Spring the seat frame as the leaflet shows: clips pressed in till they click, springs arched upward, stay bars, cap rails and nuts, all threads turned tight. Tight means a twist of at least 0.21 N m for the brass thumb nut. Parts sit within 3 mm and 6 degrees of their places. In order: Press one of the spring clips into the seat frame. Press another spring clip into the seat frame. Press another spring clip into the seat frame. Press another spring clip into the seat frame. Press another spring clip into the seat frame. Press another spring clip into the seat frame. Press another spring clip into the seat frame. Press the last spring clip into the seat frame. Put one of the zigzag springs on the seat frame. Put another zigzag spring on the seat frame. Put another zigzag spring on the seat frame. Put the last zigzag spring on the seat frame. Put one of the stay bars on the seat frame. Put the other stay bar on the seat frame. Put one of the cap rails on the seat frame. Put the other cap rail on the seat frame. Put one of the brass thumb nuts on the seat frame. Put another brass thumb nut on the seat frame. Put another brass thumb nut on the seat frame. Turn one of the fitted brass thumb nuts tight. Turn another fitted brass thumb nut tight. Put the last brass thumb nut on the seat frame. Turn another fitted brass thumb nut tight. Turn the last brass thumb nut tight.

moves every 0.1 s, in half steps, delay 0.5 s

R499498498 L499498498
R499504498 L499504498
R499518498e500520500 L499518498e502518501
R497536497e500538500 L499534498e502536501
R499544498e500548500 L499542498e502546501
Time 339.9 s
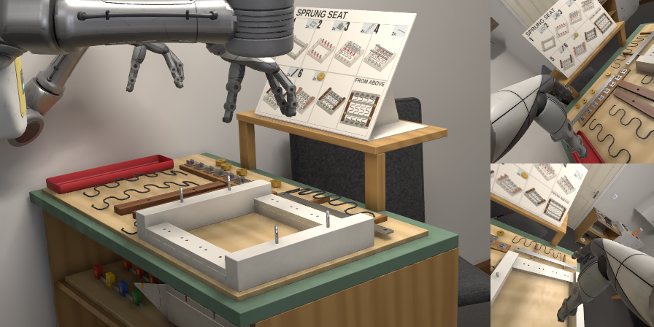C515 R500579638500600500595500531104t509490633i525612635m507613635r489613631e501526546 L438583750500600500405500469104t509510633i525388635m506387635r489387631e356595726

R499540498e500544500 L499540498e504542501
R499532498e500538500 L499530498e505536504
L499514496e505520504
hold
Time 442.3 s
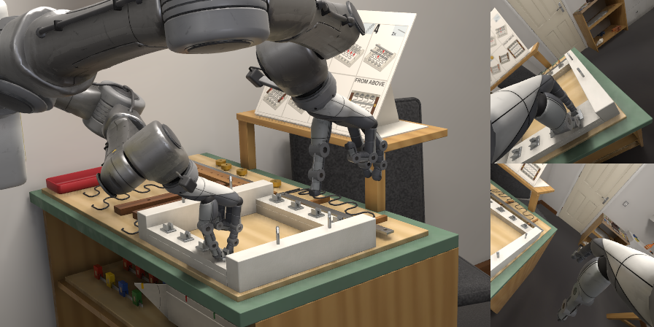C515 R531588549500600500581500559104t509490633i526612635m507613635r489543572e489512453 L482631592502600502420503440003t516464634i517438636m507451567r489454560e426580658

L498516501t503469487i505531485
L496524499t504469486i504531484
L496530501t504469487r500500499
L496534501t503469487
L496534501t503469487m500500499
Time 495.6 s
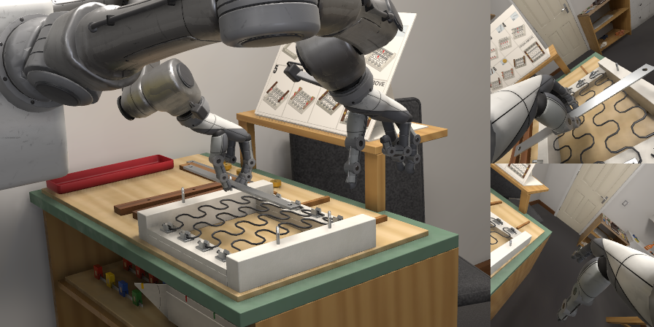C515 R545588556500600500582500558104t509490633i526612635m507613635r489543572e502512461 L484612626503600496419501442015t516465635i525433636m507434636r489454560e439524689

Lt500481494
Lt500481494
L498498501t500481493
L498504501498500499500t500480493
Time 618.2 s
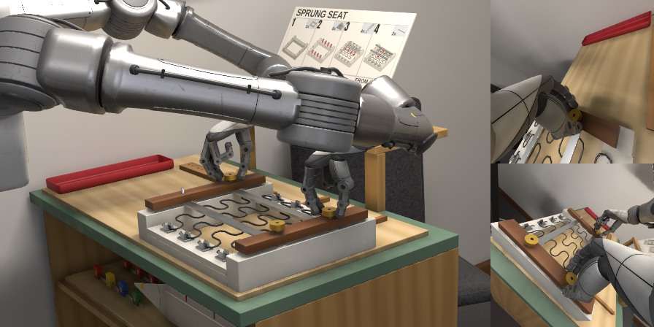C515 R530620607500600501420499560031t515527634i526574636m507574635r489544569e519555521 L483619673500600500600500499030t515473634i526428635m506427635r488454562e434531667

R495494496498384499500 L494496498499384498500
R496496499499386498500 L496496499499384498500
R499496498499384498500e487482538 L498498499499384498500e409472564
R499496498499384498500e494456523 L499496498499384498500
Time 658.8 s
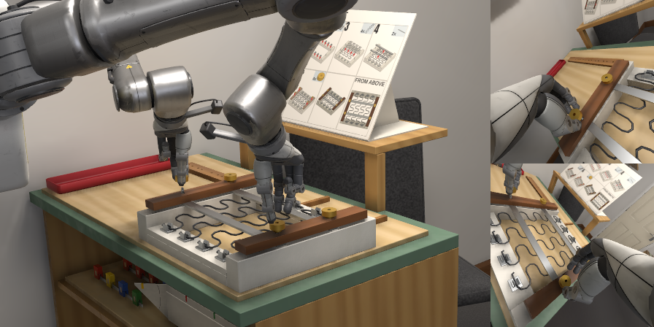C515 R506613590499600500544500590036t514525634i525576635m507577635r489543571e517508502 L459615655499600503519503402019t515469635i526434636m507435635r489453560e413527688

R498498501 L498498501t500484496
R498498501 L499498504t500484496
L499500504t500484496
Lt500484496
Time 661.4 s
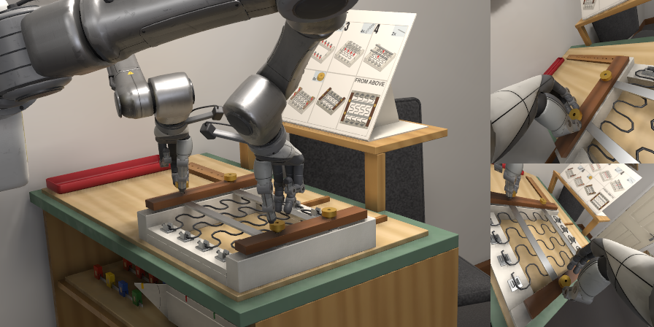C515 R507614590500600500544500590036t514525634i525576635m507577635r489543571e517509503 L459618656499600501519501402019t515470635i526434636m507434635r489453560e412530689

Ri500501500 Lt499484496
Rt501504500i500497500m500497500 Lt499484496
R498498499t501505500i500496500m500496500 Lt499484496
Rm500496500 Lt499484496
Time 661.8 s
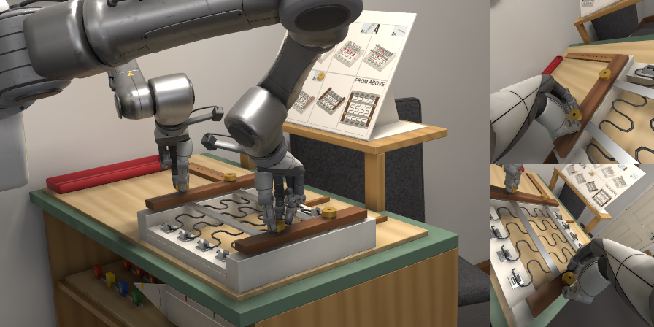C515 R506619590499600500544500590036t514525634i525576635m507577635r489543571e518513503 L459619656500600500519500402019t515470635i526434636m507435635r489453560e412530689

Rt501504500i500496500m500496500 Lt499484496
Ri500496500m500496500 Lt499484496
Rt500503500i500496500m500496500 Lt499484495
Rt500498500i500496500m500496500 Lt499484495
Ri500501500m500496500 Lt499484495
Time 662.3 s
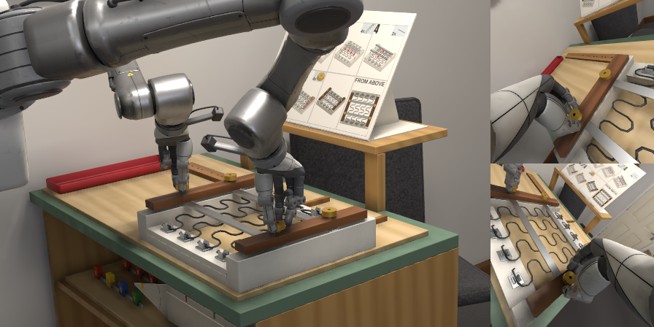C515 R507619590499600500544500590029t515528634i525573635m507574635r489543571e518513503 L459619656500600500519500402019t515470635i526434636m507435635r489453560e412530689

Rm500496500 Lt499484496
Rt501506499i500498499m500499499 Lt499484496
Rt501514497i499493499m500496498r500501497 Lt499484496
Rt502521494i499490497m500492496r500500497 Lt499484496
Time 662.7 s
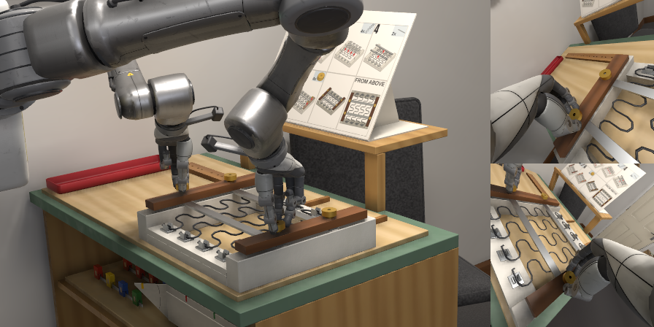C515 R507619590499600500544500590023t515530634i525569635m507569635r489543571e518513503 L459619656500600500519500402019t515470634i526434636m507435635r489453560e412530689

Rt501513497i499494499m500494498r500500497 Lt499484496
Rt501512497i499493498r500500497 Lt499484496
Rt501512497r500500497 Lt499484496
Rt501513497r500501497 Lt499484496
Rt501513496m499494497r500501497 Lt499484496
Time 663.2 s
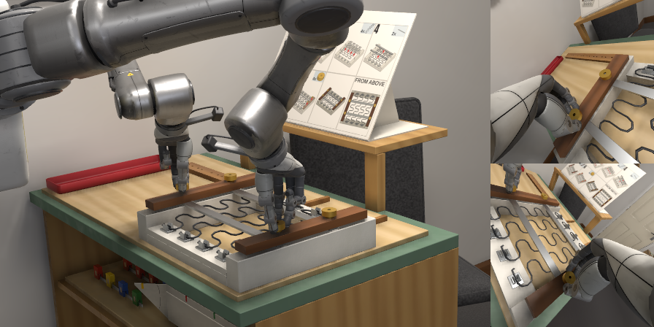C515 R507619590499600500544500590020t515532634i525568635m507567635r489544569e518513503 L459619656500600500519500402019t515470635i526434636m507435635r489453560e412530689

Rt501514496r500501497 Lt499484496
Rt501514496i499492498r500501497 Lt499484495i498511496
R496498501498530499500t501514496m500494498 L498500499498528499500t499484495
R496498501498574499500t501515496r500501498e511542534 L498500499498574499500t499484496e467482522
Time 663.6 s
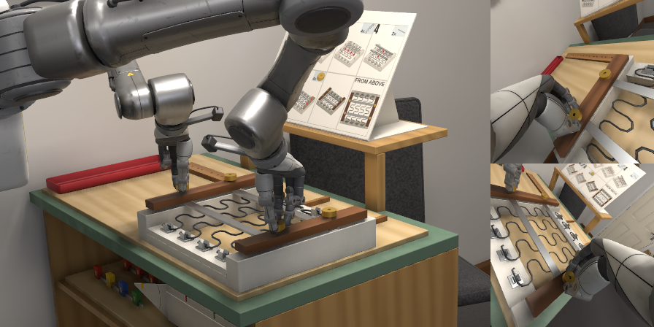C515 R507619590499600500544500590020t516532634i525568635m507567635r489544566e518513503 L459619656500600500519500402019t515470635i526434636m507435635r489453560e412530689

R496500501501604498500t501516495i499492497m500493497r500501499 L500498500500604500500t498485496
R496500501501614498500t501518495i499491497m500492497r500501499e512554589 L500498500500614500500t499483495e429474538
R496498501498616499500t501519494 L498498499499614498500t499480495i498512496m500506498e413474542
R496498501498616499500t501519494i498491497 L499498498497614497500t499478493i498513495m499507497
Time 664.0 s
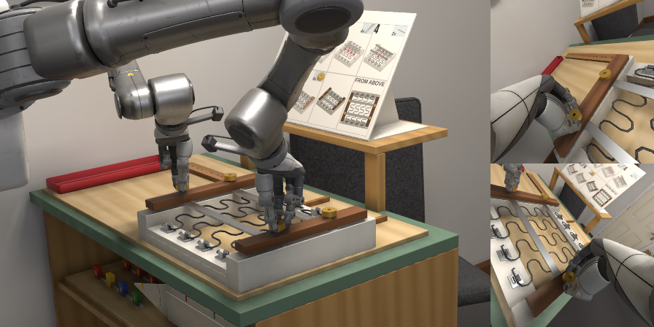C515 R507619590499600500546500589019t516532634i525568635m506567634r489545562e519514504 L459619656500600500517500401019t515470635i526435636m507435635r489453560e411530690

R497500503499616498500t501519494 L499498496496616499500t499478493e405472534
R498498501499616498500t501519494 L499498496498616499500t499479493
R498500501498616499500t501519494e487518584 L499498496498616499500t499479493m500507497e436466515
R498500501498616499500t501519494 L497498495496616499500t499479493
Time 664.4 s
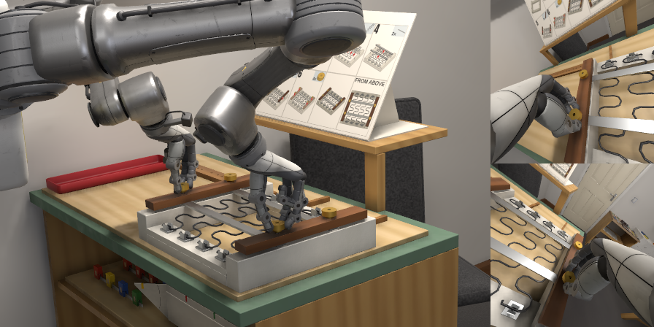C515 R506619590499600501594501535019t516532634i526568635m507566635r489546560e521524518 L460619656499600501446500416019t515470635i526435635m507434635r489453560e397524697

R498498499498616499500t501518494i499490497e483472568 L497498495496614499500t499479494e484480500
R500498500500616500500t500518495e487478546 L498498493498614499500t499479494e496496501
R500498500501616498500t500518495 L498498493496614499500t499480494e592432455
R500498500502616501500t500518495 L496498493499630498500t499479494e608452456
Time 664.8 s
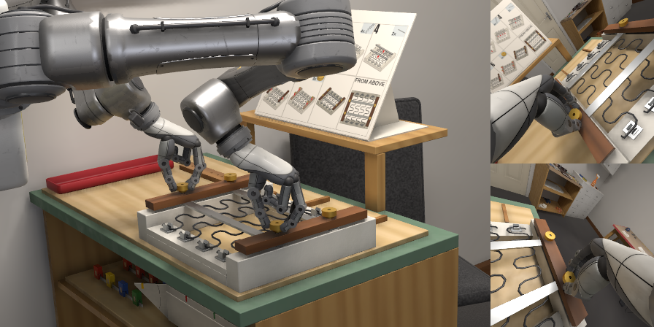C515 R506619590500600501589501454019t516532634i525568635m507566635r489547560e519533535 L460619656499600501401499483018t515469634i527435635m506435635r489453560e381518703

R502500499501616502500t500517495 L494496486495656495500t498481494i496515495e621474453
R502500501499614502500t501519494m500494497 L483494464487686496500t501487495i495518495e626514457
R502500501500614500500t501520494i498492498 L469490431475712501500t499496499i498510498m500502500e611558467
R502498501500616500500t501520494 L480474409460726503500t499496499e619574461
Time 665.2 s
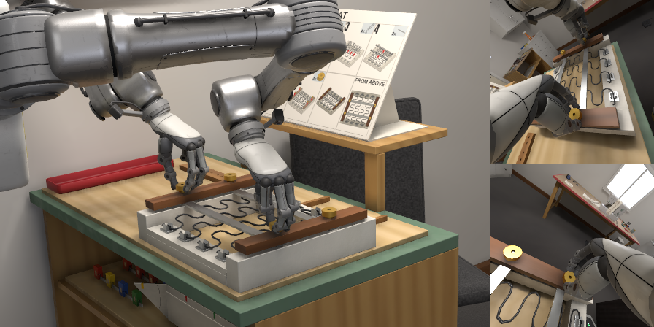C515 R506619590501600500526500403018t516533634i526568635m507567635r489547560e517532543 L460619656499600500415499552018t515468634i527434635m506435634r489453560e379514702

R501498496502616501500t500518494i498490497 L481470403456722508500t499494498i500504499e631568447
R499498496502616501500t500516495i498488496m499492497 L488472418464700509500t500489496i500503499m500498502e633542433
R500498492502612499500t500516495 L494482455484658506500t500489496m500499501e618508427
R500498494504576499500t500516495 L492494483500588506500t500489496e575494446
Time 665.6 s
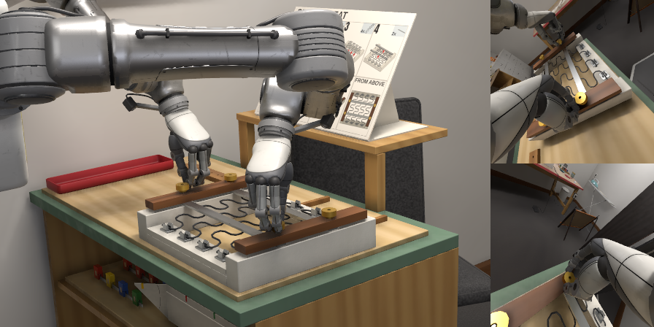C515 R506619590500600500446500416018t515532634i526567635m507566635r489547560e519540535 L461622668494598517448482583000t518452630i524442633m506444630r489453560e390513699

R494496498500500500500t500517494 L494496498500500500500t500493498i499503500m501496503r499499499
Rt500517494 Lt499501501i500500501m501492505r499499498
Rt500517494 Lt499505502i500498501m501493504r499500500
Rt500519494m500496499 Lt499504501i501500500m500495502r500502503
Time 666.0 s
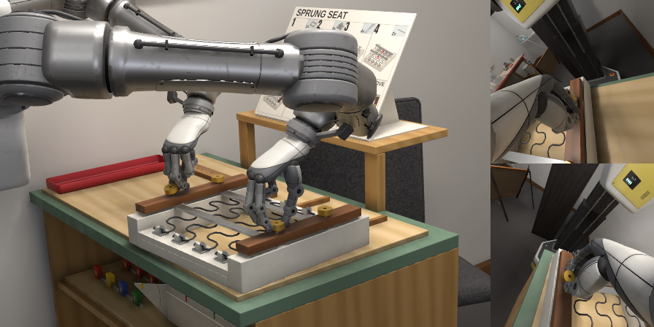C515 R506619591500600498401500484018t516534634i526569635m507566634r489547560e521544517 L460619656502600499568499573000t518455631i525446633m506449630r489453560e411519689

Rt500519494 Li500501500m500496502r501502504
Rt500519494 Lt500499500r501502504
Rt500518494 Lt500491497i498505498m500501500
Rt500517495i498490497m500496498 L498492501504500501500t501484495i498507497m500504499r500500501
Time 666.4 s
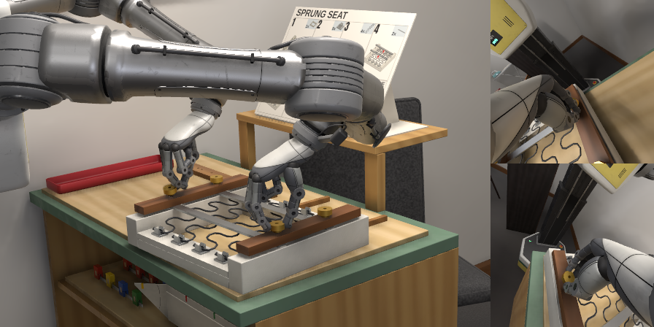C515 R506619591500600498400500494018t516532634i526568635m506564634r489547560e520544517 L459618655503600497576500565000t518455632i525444635m506446632r488453559e412518688

Rt499512496i499493497m500499499 L501482502505500504500t501485495i498507497r500499498
Rt499512496 L501474502505500504500t500493498i499505499m500501500r500499497
Rt499511497i499493498 L500472500t500500499i500502500m500498501
Rt500504499i499497500m500499500 L498478499t499504500i500498500m500494501r500501500
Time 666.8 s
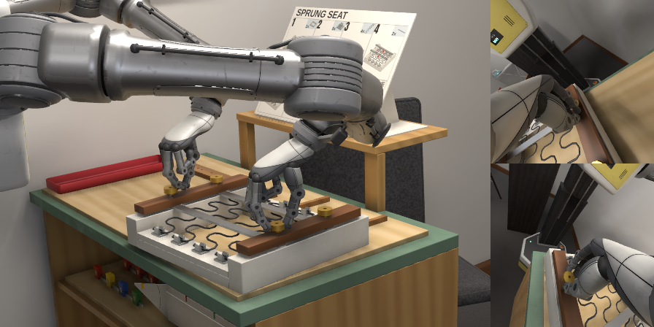C515 R506619591500600499400500494018t516532634i526568635m506565635r489547560e520544517 L460618655502600497576500565000t517458633i525444635m506445632r489455563e412518688

Rt500499500i500500501 Lt498513501i501488500m501486502r500502505
Rm500501500 Lt497519502i501481501m501481502r500501506
R498498499i500501500 Lt497517502i501482501m500484502r500501506
Rt500499500 Li500489500r500501506
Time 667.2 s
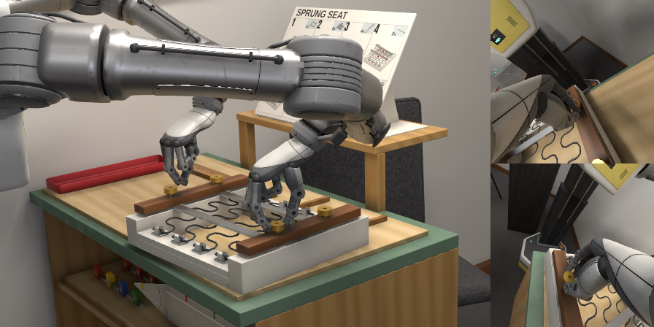C515 R506619591500600499400500494018t516532634i526568635m506566635r489547560e520544517 L460615655500600500576500565000t518454632i525444635m506446633r489454562e412516688

Rt500498500i499502499m500502500 Lm500496500
Rt499494500i500506499m500507500r500499502
Rm500509500r500499505
Ri500505500r500499506
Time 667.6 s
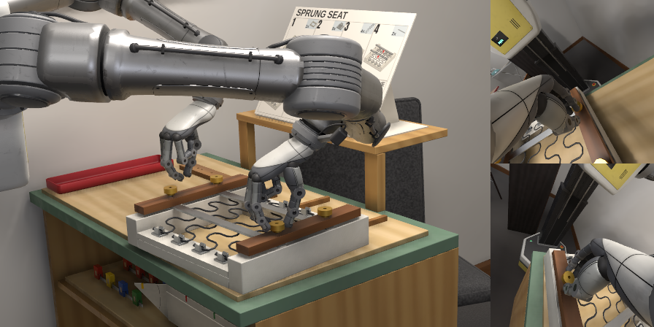C515 R506618591500600499400500494021t515530634i526569636m506566635r489547560e520544517 L460613655500600500576500565022t515469634i526430636m507430635r489456566e412515688

Rt500499500r500499506
R497490497502500499500m500501501r500499505 L491498495
R498480493r500498505 L482498491
R498474493502502501500 L475498485
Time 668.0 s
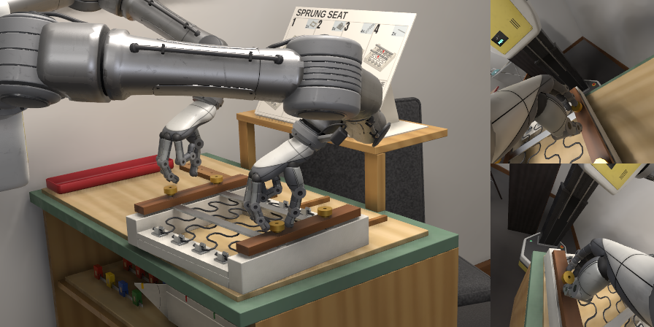C515 R506619591500600499400500494029t515527634i525573635m506571635r489546561e520544517 L460613655500600500576500565036t514475634i526423635m507423635r489457571e412515688

R497472495502498501500 L472498482
R497480497500470500500 L473500484
R498490499500434500500 L479500488500498500500
R497498503498412499500 L487500494500476500500e488496507
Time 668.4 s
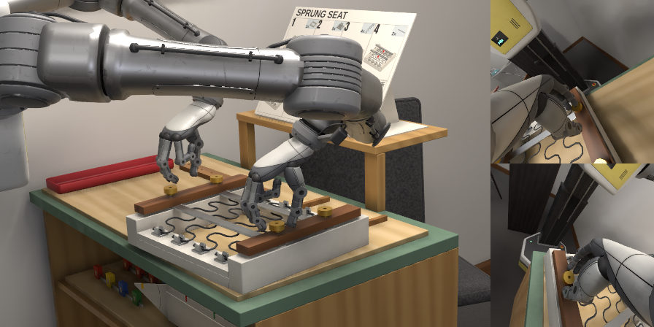C515 R506617590501600500400501494035t514525634i525576635m506576635r489544569e521543516 L459613655500600500576500565036t514475634i526423635m507423635r489457571e411515688

R498500501499406498500 L494500498500450500500e473494515
R496498501499406498500 L496500499500434500500
R496498499498408499500 L496500499498430499500e456492523
R496498499499406498500e490464564 L496500499499428498500
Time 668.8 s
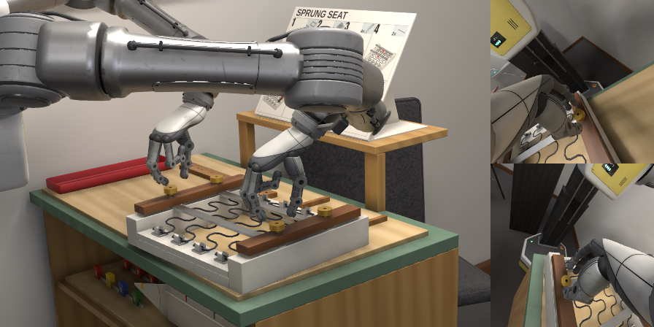C515 R506613589500600501402501480035t514525634i525577635m506576636r489543571e521541520 L454613651500600501576499565036t514475634i526423635m507423635r489457571e409514690

R498498499499406498500e488450559 L498500499501428498500
R498498499499406498500 L496498499500430500500
R499498498499410498500 L498498499498432499500
R499498498498436499500 L499500498499452498500
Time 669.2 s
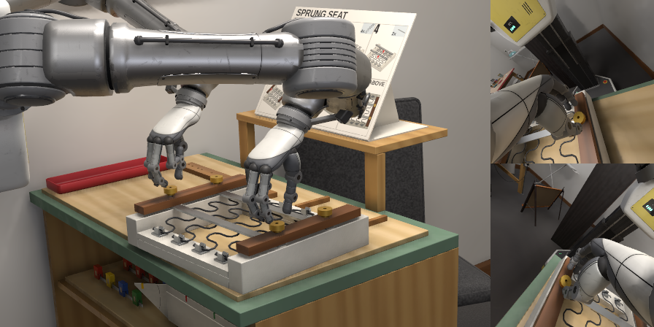C515 R506613590500600501436501423035t514525634i525577635m506576636r489543571e520537533 L454613651500600501548499588036t514475634i526423635m507423635r489457571e401511693

R499498498498472499500 Le486506506
R499500498
L501500498500500500500
hold
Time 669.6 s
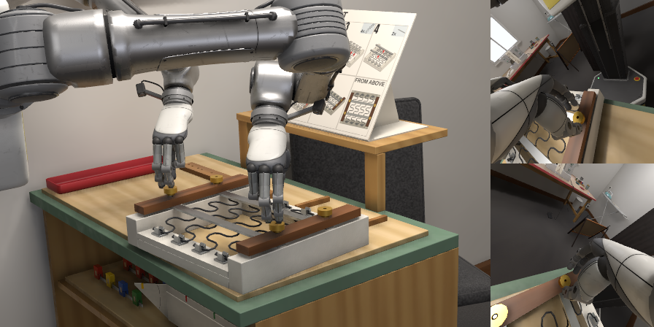C515 R506613590500600501498501400035t514525634i525577635m506576636r489543571e518528541 L453613651499600501498499600036t514475634i526423635m507423635r489457571e392506696

hold
hold
R499498498
R501498498 L499496498
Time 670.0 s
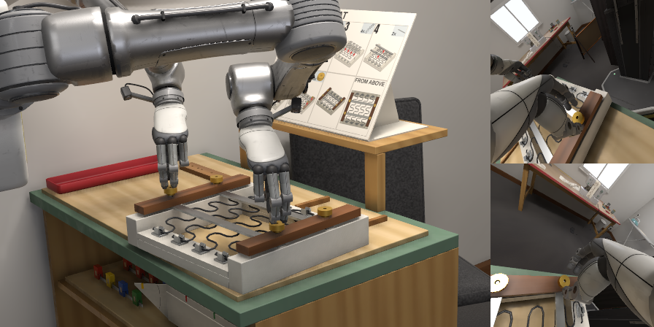C515 R506613590500600501518500402035t514525634i525577635m506576636r489543571e518527542 L453614651500600501483499599036t514475634i526423635m507423635r489457571e390506697

hold
L499498498
R499498498
hold
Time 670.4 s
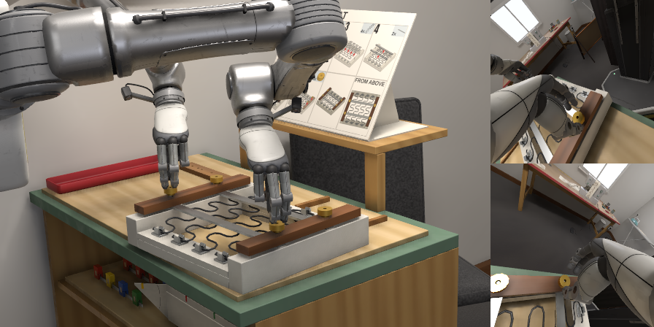C515 R506613590500600500518500402035t514525634i525577635m506576636r489543571e517527542 L453614651500600501483499599036t514475634i526423635m507423635r489457571e390506697

R499502498 L499502498
R498512499500502500500 L499512498
R500522500 L499520498498500499500
R500526500 L500524500
R499524498 L498522499
hold
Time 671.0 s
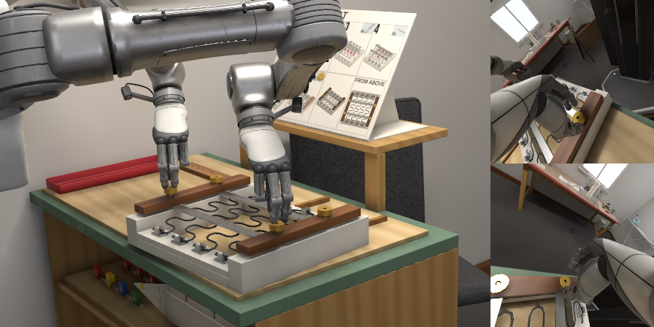C515 R506613589500600500518500402035t514525634i525577635m506576636r489543571e518527542 L453614651500600501483499599036t514475634i526423635m507423635r489457571e390506697

hold
hold
R498498499t500502501i500499501m500497500 L499498498t501495500i500503500m500503500
Rt501504501i500497501m500494500 Lt501493500i500505500m500505500
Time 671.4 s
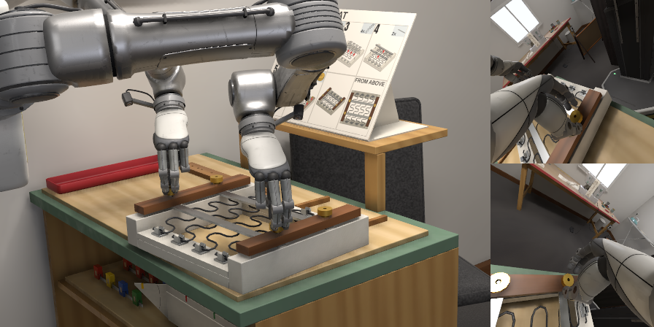C515 R506618590500600500517500401035t514525634i525577635m506576636r489543571e517531543 L454618651500600500483500599036t514475634i526423635m507423635r489457571e391510698

Rt501504500i500496500 Li500505500m500505500
Rt501506500i500494500m500494500 Lt501495500i500506500m500505500
Rt501506500i500494500m500494500 Lt500500499i500505500m500505500
Ri500495500m500494500 Lt500501500i500506500m500505500
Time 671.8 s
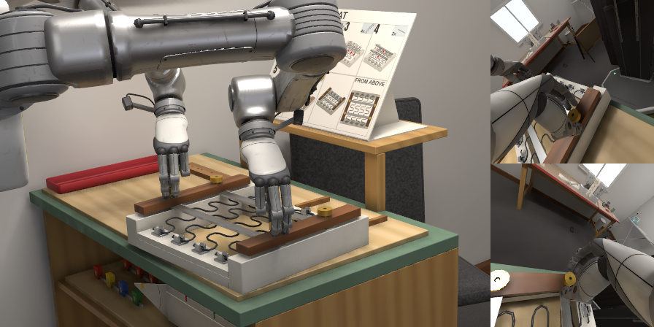C515 R506619589500600500517500401035t514525634i525577635m506576636r489543571e517531543 L453619651500600500483500599036t514475634i526423635m507423635r489457571e391511698

Rt500499500i500494500m500499500 Li500506500m500501500
Rt501504499i500498499m500497499 Li500506500
Rt501513496i500495498m500494497r500501498
Rt502519495i499494498m500492497r500500497 Lt501492498i499503498m500505498r500499499
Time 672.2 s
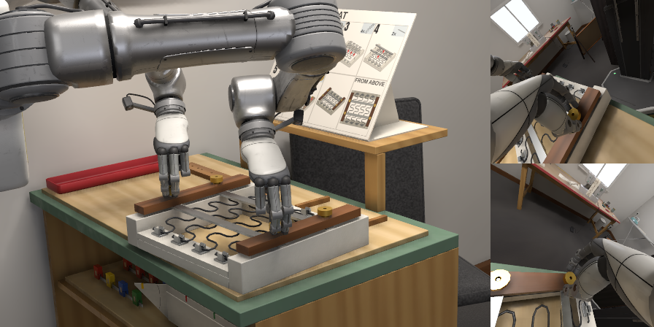C515 R506619590500600500517500401024t515530634i525572636m506569636r489543571e517531543 L453619651500600500483500599024t515470635i526430636m507429635r489457571e391511698

Rt502517495i499493498 Lt501486497i498505498m500507498r500500497
Rt502516496r500500497 Lt501486497
Rt501516496r500500497 Lt501486496i498507497m499508497r500500497
Rt501516496m500492497r500500497 Lt501486496r500500497
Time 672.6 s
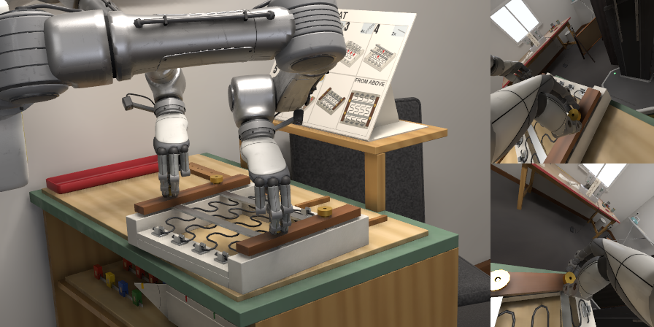C515 R506619590500600500517500401021t515530635i526568636m506567636r489543571e517531543 L453619651500600500483500599022t515472635i526435636m507431636r489457571e391511698

Rt502516496r500501497 Lt501487496r500500497
Rt502516496r500501497 Lt501487496i499507498r500500497
Rt502516496r500501497 Lt501487496r500499497
Rt502516496r500501497 Lt500487496r500499497
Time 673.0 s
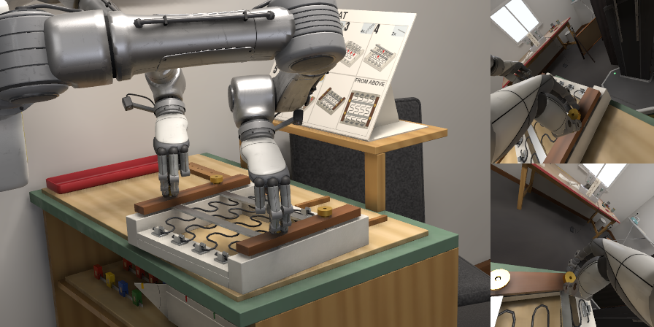C515 R506619590500600500517500401019t515532634i526568635m507567636r489543567e517531543 L453619651500600500483500599019t515469634i526435636m507432636r489457569e391511698

Rt502516496 Lt500487497r500499497
Rt502516496r500501498 L501498498t500487497
Rt502516495r500502499 Lt500487497r500499498
Rt502516495 Lt500486496
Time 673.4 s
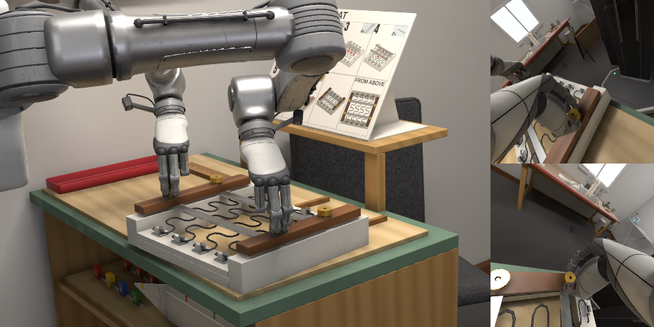C515 R506619590500600500517500401019t515532635i526568635m507567636r489544564e517531543 L453619651500600500483500599019t515469634i525435635m506432635r489457565e391511698

Lt500484496i499508498m500508497r500498499
Lt500482495i498509497m500509497
R499498498500502500500 L501498498501502498500t501480494i498510497m500510496
R499498498500536500500 L501498498501536498500t500481494e522520496
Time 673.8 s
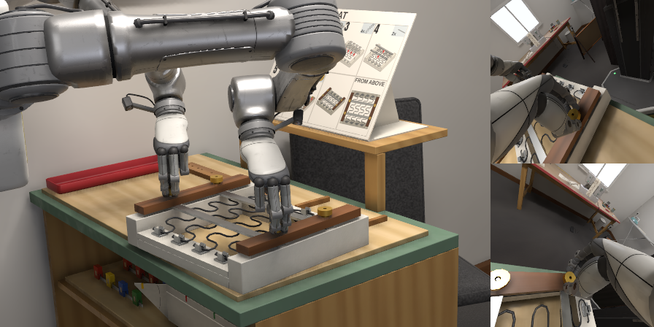C515 R506619590500600500517500401019t515532635i526568635m507567636r489546560e517531543 L453619651500600500483500599019t515469634i526435635m506432635r489455561e391511698

R501500498500580500500 L501498498502580501500t500481494
R501500498500606500500t502517495m499492496e507534475 L502498499502606501500t500481494e569542476
R501498498502614501500t502518494i498491497m499491496 L501498498502614501500t500481494
R501498496502614501500t502520494i498490497m499490496 L501498498502614501500t500481494i498510496e583524457
R499500496502614501500t502521493m500489495 L501498496502614501500t500481494
R499500498502612501500t502521494 L501498496502614501500t500481494e574510450
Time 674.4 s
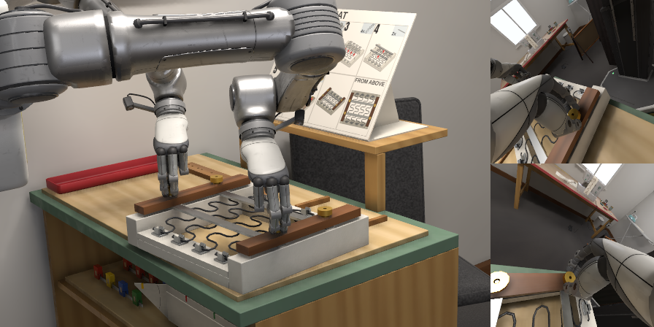C515 R506619590501600500500500400019t515532634i526568635m507566636r489547560e518534542 L453619651501600500500500600018t515469634i526436636m507432635r489453560e395514697

R499498498502614501500t502521494 L501498496502614501500t500481494
R501498496502614501500t502521494m499490496 L501498496502614501500t500481494e554494455
R501498498502612501500t503521493 L501498496502614501500t500481494
R499498498502612499500t502521493 L499498496502614501500t500482494e534490468
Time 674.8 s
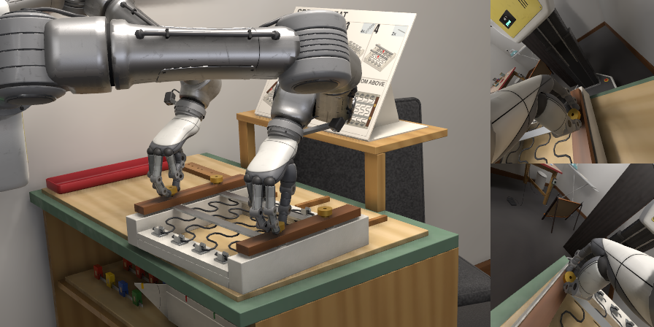C515 R506619590501600500427500432019t516532634i526568635m506566636r489547560e520540530 L453619651501600500573499569018t515468634i526436635m507432635r489453560e410519690

R499498498504610499500t502520493 L499498496502610501500t499482494
R499498498504578501500t502520493i498489496 L499498496502578501500t499482495
R499498498504534501500t502520493 Lt499482495
Rt502520493 L497498497500508500500t499482495
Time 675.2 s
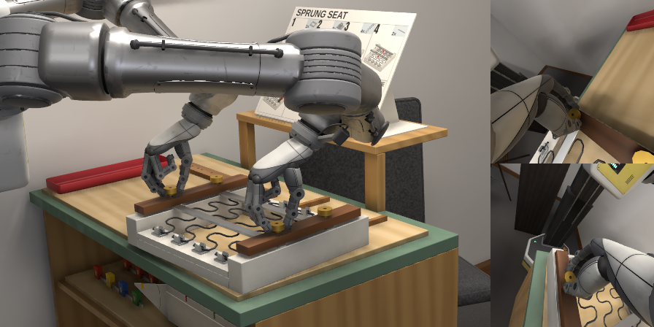C515 R506619590501600499400501507018t516533634i526568636m507566636r489547560e521542511 L454619651501600499600499494018t515468634i526435635m507432635r489453560e420518682

Rt502520494 Lt499482495
Rt502517495i499490497m500491496 Lt499485495i499509497m499509496
Rt501507498i499496499m500496498 Lt499494499i499504499m500504499
Rt500499500i499500500m499500500 Lt500501500i499500500m501500500
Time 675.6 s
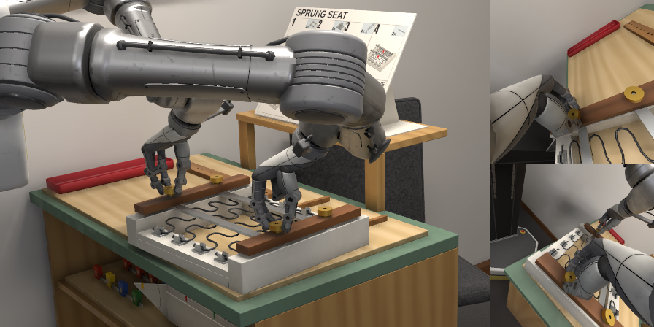C515 R506619590500600499424500565018t516533634i526569636m506567636r489547560e519540497 L454619651500600500576500435018t516468634i526435635m507432635r489453560e422516679

Ri500501500m500501500 Li499499500m500499500
Rt500499500i500501500 Lt500501500
Rm500501500 Li500500499m500499500
Rt500498500i500502500m500502500 L497498497t500502500i500499500m500498500
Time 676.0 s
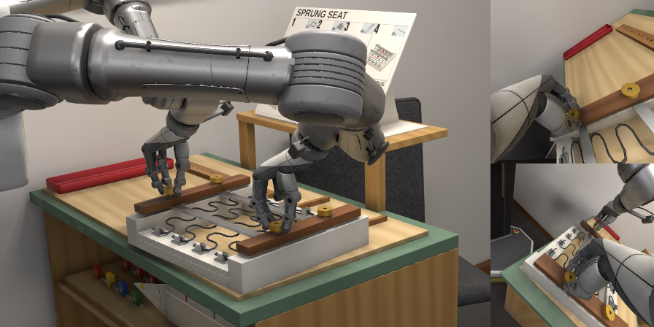C515 R506619590500600500425500566018t516533634i526569635m507567636r489547560e519540496 L454619651500600500576500435018t516468634i526435635m507432635r489453560e422516679

Rt499496500i500505500m500506500r500499502 Lt499504500i500494500m500496500r500501502
Rm501506499r500497506 Li500493500r500501505
Ri500502500m500503499r500497507 Lt500501500i499493499r500501506
Ri500499500r500498507 Li500498500r500501506
Rm500499500r500499505 Lr500501505
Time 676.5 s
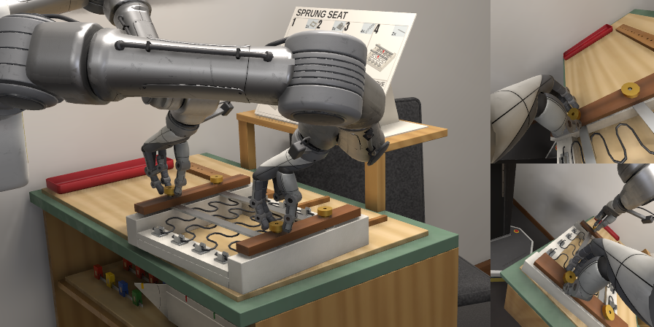C515 R506619590500600500425500566023t515531634i526571636m506570636r489547560e519540496 L454619651500600500576500435024t515470634i526432636m507429636r489453560e422516679

Li500502500m500501499r500502504
Rr500500502 Lr500501503
hold
Lr500500501
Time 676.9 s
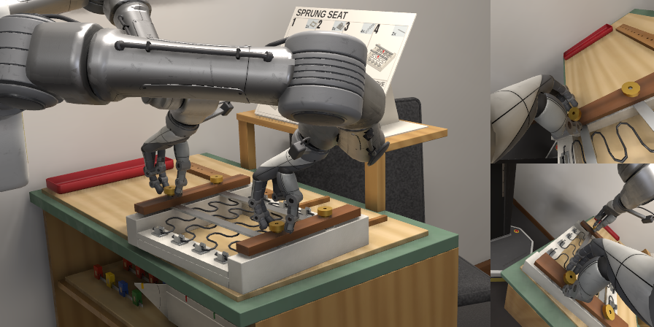C515 R506619590500600500425500566031t515527634i526575636m506574635r489544568e519540496 L454619651500600500576500435032t515473634i525424635m507426636r489455566e422516679

hold
R498498501
R497498503 L495500503
hold
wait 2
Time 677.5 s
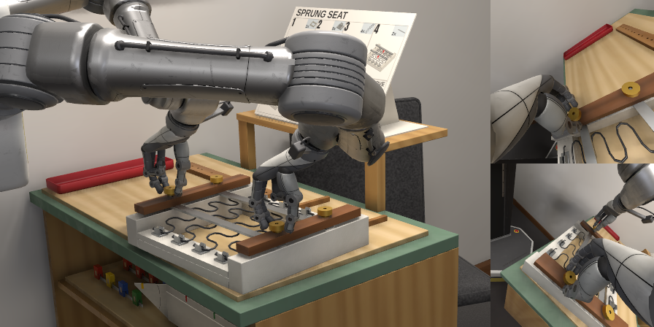C515 R506619590500600500425500566030t515527634i526574636m507574635r489544571e519540496 L454619651500600500576500435030t515472634i525426635m507427635r489456571e422516679

R496498499498454499500e508506544 L498498501500454500500e499506502
R496496499498410499500 L498496501501410498500
R496494505500390500500 L499498502500390500500e482518520
R497496503498386499500 L498498501498386499500e474514526
R496496501498384499500 L496498501498384499500
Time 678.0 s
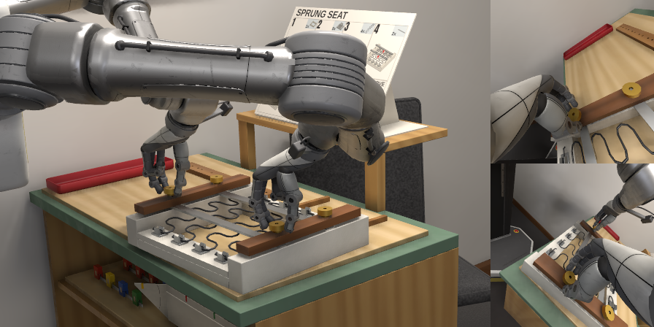C515 R506619590500600500425500566030t515527634i526574636m507574635r489544571e519540496 L454619651500600500576500435030t515472634i525426635m507427635r489456571e422516679

R494496498498386499500 L494496498498386499500e454510539
R494496498497386497500 L494496498498386499500
R496496499497386497500 L496496499498386499500e436496542
R498498501496386499500 L498500501498386499500
